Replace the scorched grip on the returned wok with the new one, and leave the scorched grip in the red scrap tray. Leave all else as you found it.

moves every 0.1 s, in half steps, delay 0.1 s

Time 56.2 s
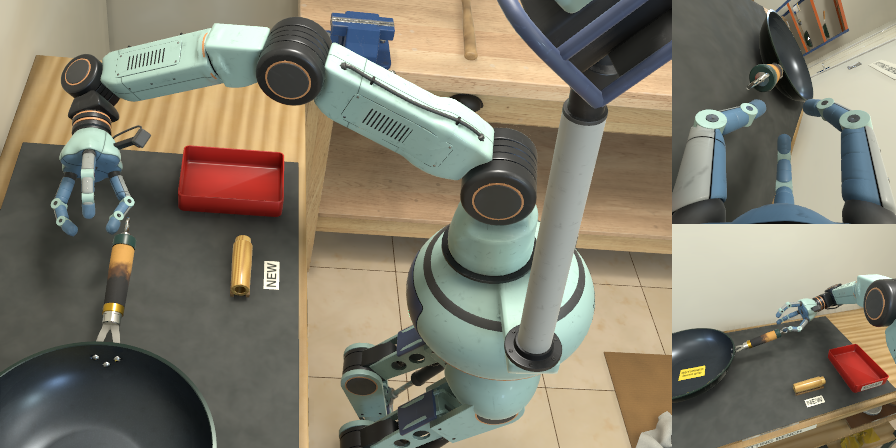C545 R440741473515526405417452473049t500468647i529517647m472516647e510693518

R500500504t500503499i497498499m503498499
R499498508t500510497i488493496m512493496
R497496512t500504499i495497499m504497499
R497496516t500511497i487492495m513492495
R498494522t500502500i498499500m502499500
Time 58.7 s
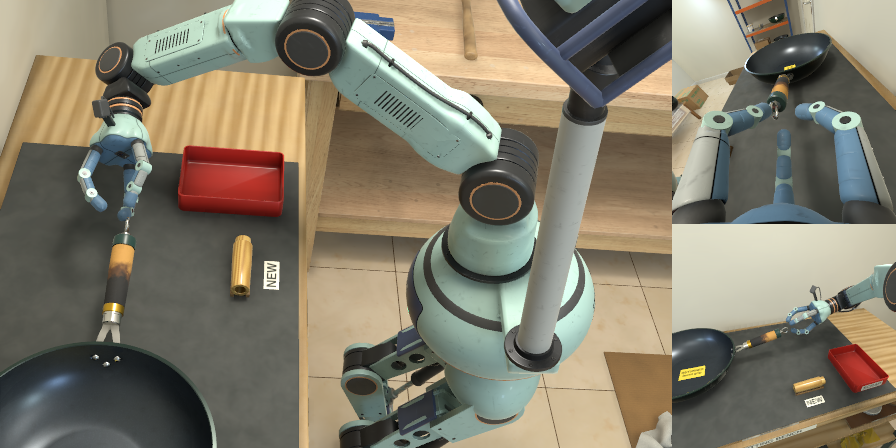C545 R449739480509526404436575515033t500475647i521512646m479512646e517681521

R520502496508530398500
R517504493508532398500
R511504489508532398500
R505504484507530396500
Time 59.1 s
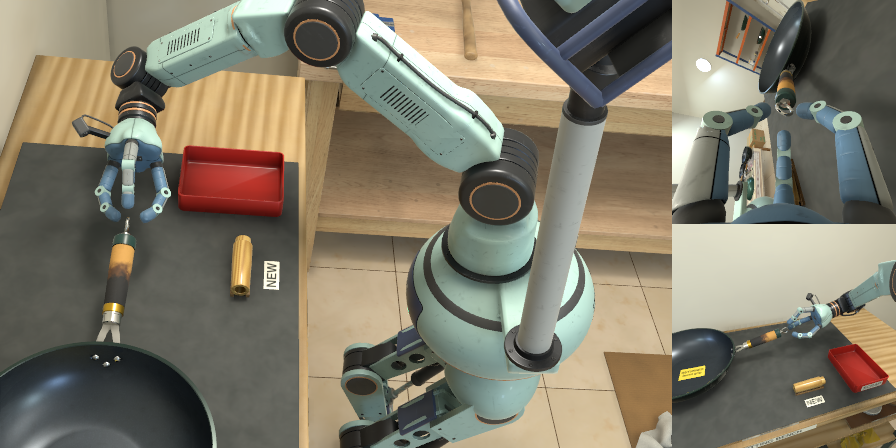C545 R453740479506526404511596527035t500474647i522512646m478513646e519676520

R501504482506530398500
R501506482506532398500
R501504482504532398500t500505500i496498500m504498500
R501504484503528410500
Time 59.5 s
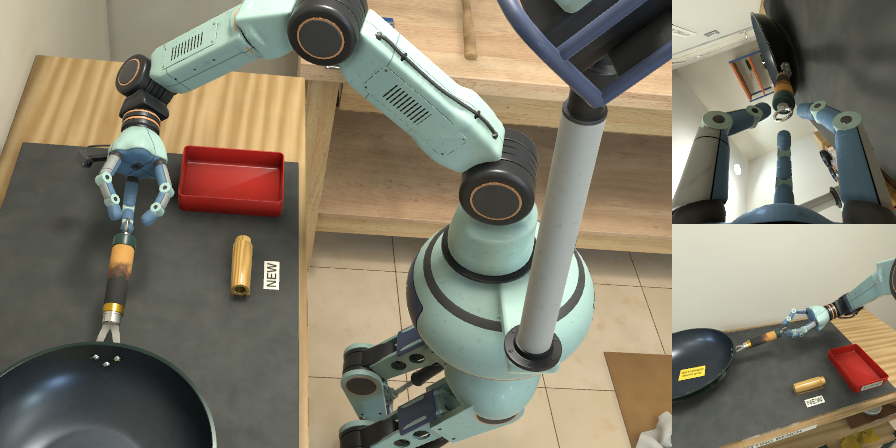C545 R454741475504526404579559519034t500474647i522512646m478513646e520674519

R501504488502524424500t500505500i496498500m504498500
R501502492501518444500t500505500i496498500m504497500
R499500494501510464500t500505500i496498500m504497500
R498500496501506482500t500505500i496498500m504497500
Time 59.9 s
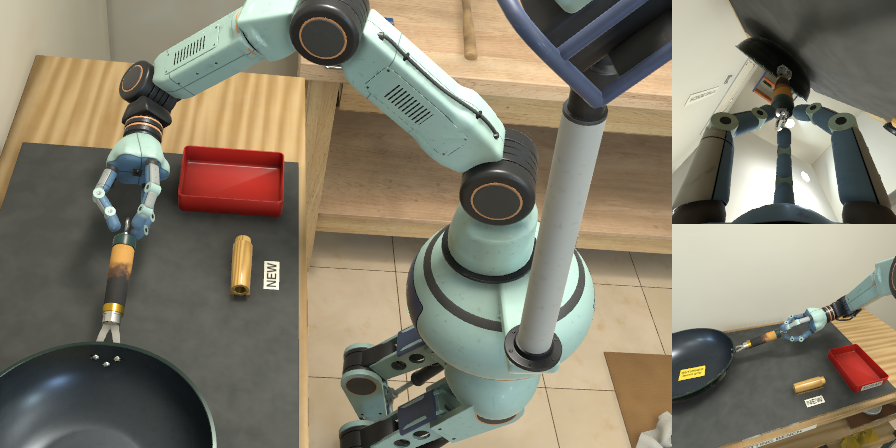C545 R454742473501526403599512505023t500481647i517510646m483510647e521673518

R500502500500502496500t500505500i496497500m504498500
Rt500505500i496497500m504498500
R500500500t500505500i496497500m504498500
Rt500505500i496498500m505498500
